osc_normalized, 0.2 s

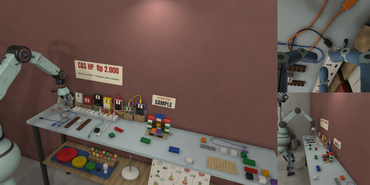R 526 -173 83, 6 -9 -99, 90 -43 10, 27, tips 0 -21 133, 19 11 133, -19 11 133. Base. Camera -825 -953 829, 91 13 -39, 15 -99 4

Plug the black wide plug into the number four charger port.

[0.043, 0.008, -0.070, 0.045, -0.049, -0.389, 0.62, 0.000, 0.000, 0.000, 0.000, 0.000, 0.000, 0.000, 0.000, 0.000, 0.000, 0.000, 0.000]
